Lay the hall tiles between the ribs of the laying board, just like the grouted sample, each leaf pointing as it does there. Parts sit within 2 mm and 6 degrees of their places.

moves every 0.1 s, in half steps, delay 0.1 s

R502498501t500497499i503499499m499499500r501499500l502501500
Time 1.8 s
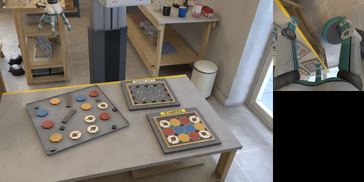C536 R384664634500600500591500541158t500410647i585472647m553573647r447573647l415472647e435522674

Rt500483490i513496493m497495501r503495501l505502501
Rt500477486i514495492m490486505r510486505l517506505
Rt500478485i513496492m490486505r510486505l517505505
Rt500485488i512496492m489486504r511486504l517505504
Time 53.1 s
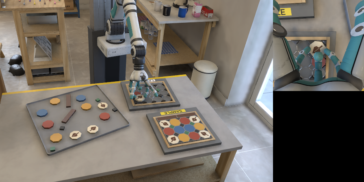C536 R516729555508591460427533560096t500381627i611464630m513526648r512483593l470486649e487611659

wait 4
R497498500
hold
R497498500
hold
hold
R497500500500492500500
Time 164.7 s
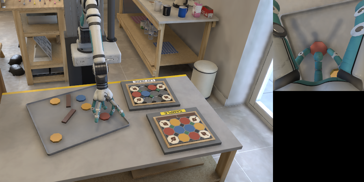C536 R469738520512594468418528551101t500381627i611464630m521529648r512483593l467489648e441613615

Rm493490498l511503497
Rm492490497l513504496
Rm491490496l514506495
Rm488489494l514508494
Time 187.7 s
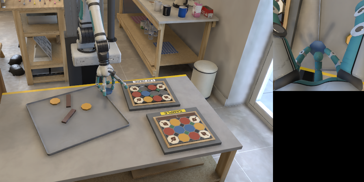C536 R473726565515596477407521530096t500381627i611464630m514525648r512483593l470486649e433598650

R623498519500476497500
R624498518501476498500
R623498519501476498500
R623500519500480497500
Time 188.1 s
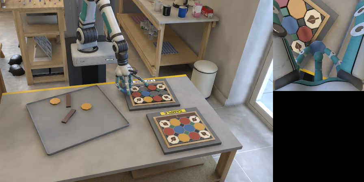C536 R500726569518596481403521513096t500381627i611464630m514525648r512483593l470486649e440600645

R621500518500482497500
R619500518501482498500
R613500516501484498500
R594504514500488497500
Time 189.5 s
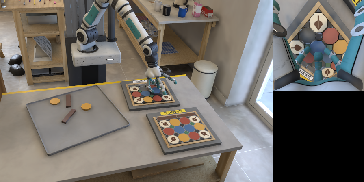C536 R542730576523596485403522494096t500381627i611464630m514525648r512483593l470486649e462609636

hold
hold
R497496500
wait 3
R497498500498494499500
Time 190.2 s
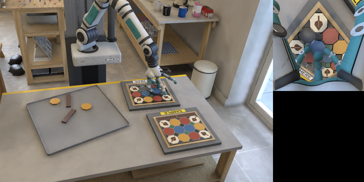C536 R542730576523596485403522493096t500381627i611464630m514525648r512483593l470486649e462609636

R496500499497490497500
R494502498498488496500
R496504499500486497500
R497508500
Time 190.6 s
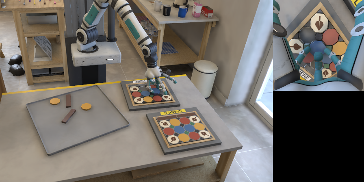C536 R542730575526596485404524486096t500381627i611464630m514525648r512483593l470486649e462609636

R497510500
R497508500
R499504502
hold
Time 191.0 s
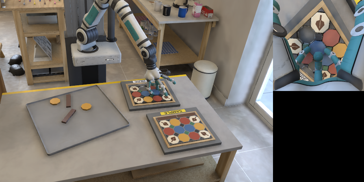C536 R542733575526595486404524483096t500381627i611464630m514525648r512483593l470486649e463610635

R499498502
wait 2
Rm505507500l490497500
Rm504506499l491497500
Rl492497499
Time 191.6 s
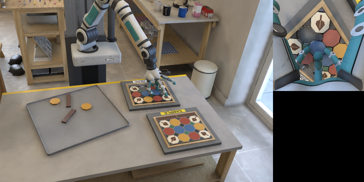C536 R542733575526595486404524483096t500381627i611464630m514525648r512483593l469486649e463610635

Rm506506499l494499499
Rm506504500l498502499
Rl499503499
Rm504501500l500503499
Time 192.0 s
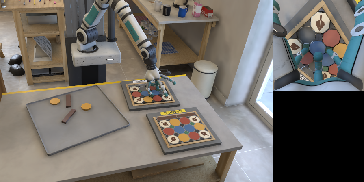C536 R542733575526595486404524483102t500381627i611464630m520532647r512483593l461485648e463610635

hold
Rl500501499
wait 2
R497484500
R494472501
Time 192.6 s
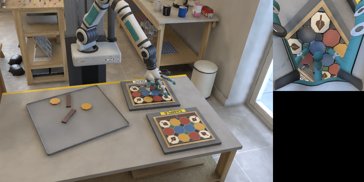C536 R542733575526595486404524483104t500381627i611464630m524533647r512483593l461488647e463610635

R473478499498502499500
R447490493498504499500
R416494486500508500500
R394494482500512500500
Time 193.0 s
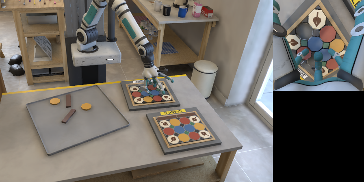C536 R536729574527595485404524484104t500381627i611464630m524533647r512483593l461488647e458607637

R383496480498514499500
R380498480500516500500
R380498480500518500500
R381498482500518500500
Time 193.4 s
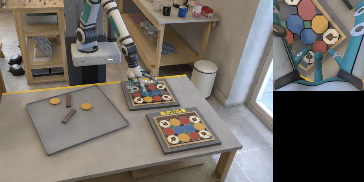C536 R511729570526595482403525494104t500381627i611464630m524533647r512483593l461488647e446602640

R380500480500520500500
R380500480499520502500
R380498480499522502500
R381498479500524500500
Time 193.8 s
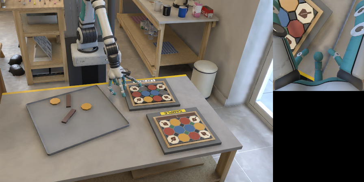C536 R485729565524595479404526508104t500381627i611464630m524533647r512483593l461488647e437600645

R380500477500524500500
R378500479499524502500
R380498480499526502500
R380498480499526502500
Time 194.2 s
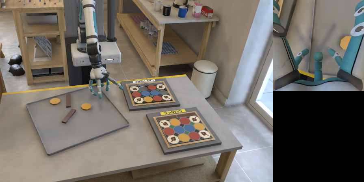C536 R459729560520594474407527526104t500381627i611464630m524533647r512483593l461488647e430599648

R380500477499526502500
R380500477499526502500
R378500479499526502500
R380500480499524502500
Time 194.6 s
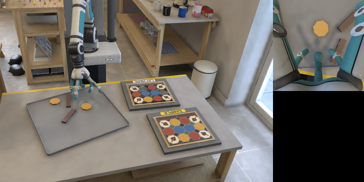C536 R432729555515594470414527543104t500381627i611464630m524533647r512483593l461488647e426599647

R384502478499522502500
R391506479499522502500
R409514483499518502500
R429522486499512502500
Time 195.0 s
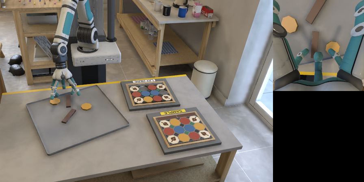C536 R404730551509594467424528559104t500381627i611464630m524533647r512483593l461488647e419601640

R453522491499508502500
R475516496
R490508500502502501500
hold
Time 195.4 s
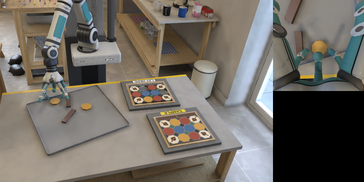C536 R395734549507594466427528562104t500381627i611464630m524533647r512483593l461488647e416602636

hold
hold
R499498502
R499502502
R500508500500502500500
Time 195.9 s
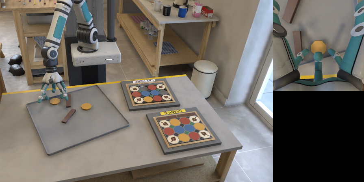C536 R395734549507594467427527563104t500381627i611464630m524533647r512483593l461488647e416602636

R501514498
R500516500
R499510502
R499504502
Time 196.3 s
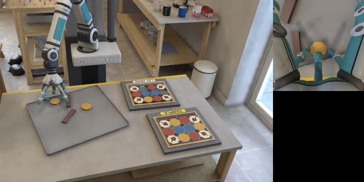C536 R395737548507594467428527563104t500381627i611464630m524533647r512483593l461488647e416603634

hold
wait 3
R502498501
hold
R502500501
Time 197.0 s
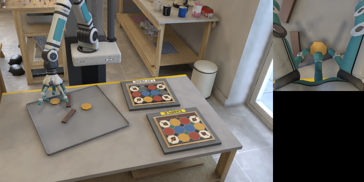C536 R395738548507594467428527563104t500381627i611464630m524533647r512483593l461488647e415603633

hold
hold
hold
Rm495492501l508502501
hold
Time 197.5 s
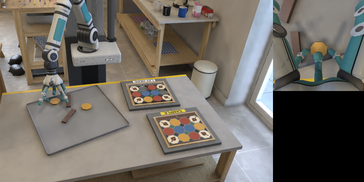C536 R395738548507594467428527563104t500381627i611464630m524533647r512483593l461488647e416604633

Rm494492500l509503501
Rm494492499l509503499
Rm493491497l511504498
Rm492491497l511505497
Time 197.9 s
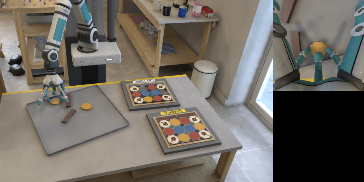C536 R395738548507594467428527563098t500381627i611464630m519526648r512483593l469489648e416603633

Rl509504498
Rm493495498l507505498
Rl506505498
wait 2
R500486503
R505472504
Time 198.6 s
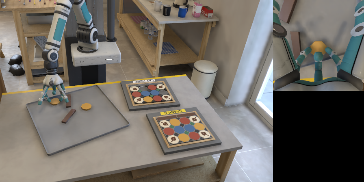C536 R395737549507594467428527563097t500381627i611464630m519524649r512483593l471489649e416603633

R524462509498498499500
R549458516498494499500
R578462524500488500500
R601472530500484500500
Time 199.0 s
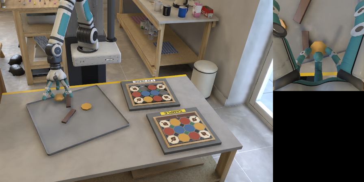C536 R403729551508594467426528561097t500381627i611464630m518524649r512483593l470490649e419601641

R612484533500482500500
R613492535500480500500
R615496533500478500500
R615498533501476498500
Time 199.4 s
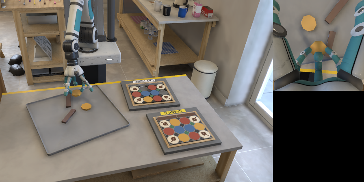C536 R431726559512594468416527547097t500381627i611464630m518524649r512483593l470490649e427598653

R615498536500476497500
R615498536500476497500
R615498533501476498500
R615498533501474498500
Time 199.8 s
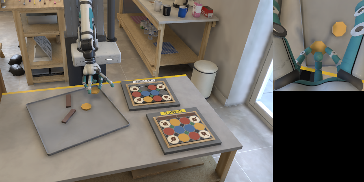C536 R454726566517594471410527534097t500381627i611464630m518524649r512483593l470490649e428598657

R616498534500474497500
R616498534500476497500
R615498533501476498500
R615498533501478498500
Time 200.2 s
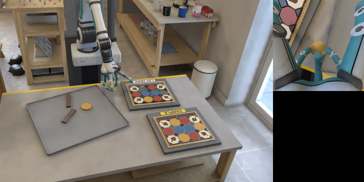C536 R483726575523594475405527514097t500381627i611464630m518524649r512483593l470490649e432598655

R616500534501478498500
R616500534500480497500
R612500533500482497500
R604500530501484498500
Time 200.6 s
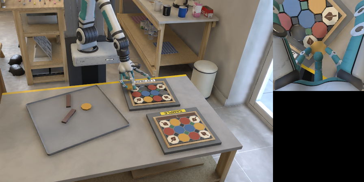C536 R505727581526594478404527501097t500381627i611464630m518524649r512483593l470490649e437599652

R587504526501488498500
R568506521501490498500
R544506512
R523506506500498497500
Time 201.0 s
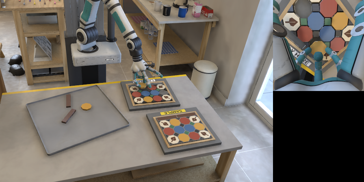C536 R523728587527594481404526493097t500381627i611464630m518524649r512483593l470490649e446601648

R507506503500498497500
R500506503
hold
hold
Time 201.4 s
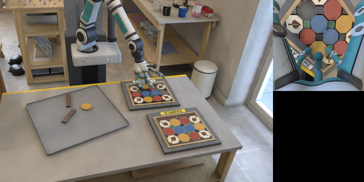C536 R525730587528594481404527492097t500381627i611464630m518524649r512483593l470490649e449602646

hold
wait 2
R496498499
hold
hold
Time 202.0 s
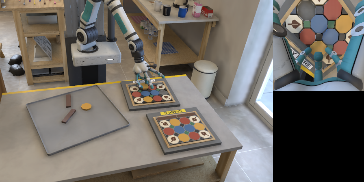C536 R525730587529594481404527492097t500381627i611464630m518524649r512483593l470490649e449602646

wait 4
R497502500500502497500
R496506499498504496500
R496508499
R497510500
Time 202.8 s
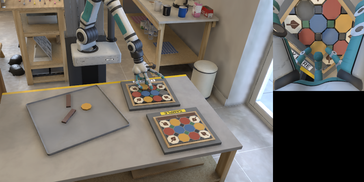C536 R525731587530593480405529493097t500381627i611464630m518524649r512483593l470490649e449602646

R499508502
R499504502
hold
hold
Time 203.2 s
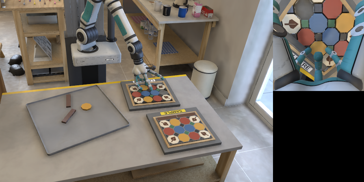C536 R525733587530593480405529493097t500381627i611464630m518524649r512483593l470490649e450602645

hold
Rm506508500l490497500
Rm505507499l491497500
Rm505506499
Rm504506499l495498499
Rm502503500
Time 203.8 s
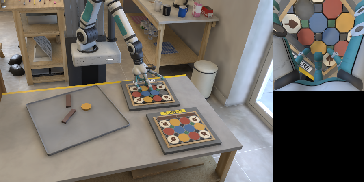C536 R525733587530593480405529493101t500381627i611464630m522530648r512483593l463488649e450602645

Rm501502500l499500499
Rm500501500l500500499
Rm500500499
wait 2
R497486500
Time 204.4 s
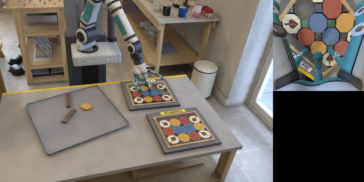C536 R525733587530593480405529493104t500381627i611464630m524533647r512483593l462487647e450602645

R494474498
R476478488500502500500
R453488475500506500500
R426494461500508497500
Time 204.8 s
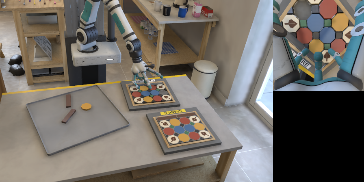C536 R521729585529593480404529495104t500381627i611464630m524533647r512483593l462487647e447601647

R405496449500510497500
R394496443498514499500
R394498443497514500500
R394500443497514500500
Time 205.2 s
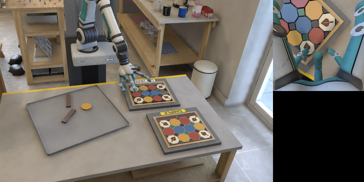C536 R498728572529593476405531504104t500381627i611464630m524533647r512483593l462487647e438599647

R393500442498516499500
R391500441498516499500
R393500442497516500500
R393500442499516502500
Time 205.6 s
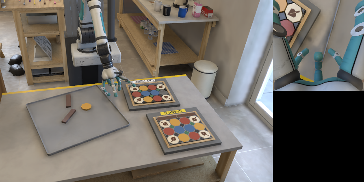C536 R474728558527592472407532515104t500381627i611464630m524533647r512483593l462487647e434599645

R393500442499514502500
R396504444497514500500
R402508447497512500500
R417514456499510502500
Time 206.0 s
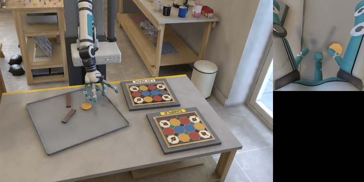C536 R454729547525592468408533523104t500381627i611464630m524533647r512483593l462487647e431600641

R437520467499508502500
R461520479
R478516490
R490508497500502500500
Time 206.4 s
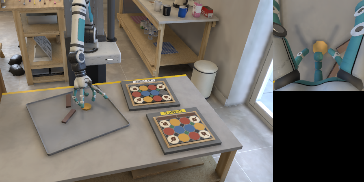C536 R442734540523591467409533527104t500381627i611464630m524533647r512483593l462487647e427603632

hold
hold
hold
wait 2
R502498501
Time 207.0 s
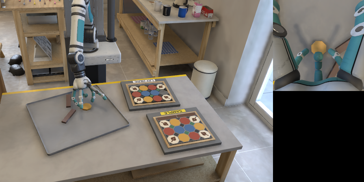C536 R441734540523592467410533527104t500381627i611464630m524533647r512483593l462487647e427603632

hold
hold
hold
R499506502
R497514500
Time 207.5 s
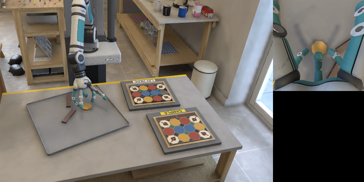C536 R442734540523592467410533527104t500381627i611464630m524533647r512483593l462487647e427603632

R498516499
R500512500
R499506502
hold
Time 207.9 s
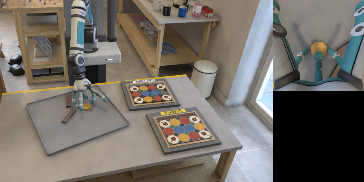C536 R442738540523592467410533527104t500381627i611464630m524533647r512483593l462487647e427604629

hold
hold
Rm495493501l509503501
hold
Rm495493501l509503500
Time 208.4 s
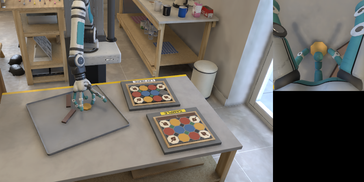C536 R442738540523592467410533527102t500381627i611464630m522530647r512483593l464488648e427604629

Rm494493499l508503499
Rm493492498l510504498
Rm492491497l511504497
Rm493493498l509505497
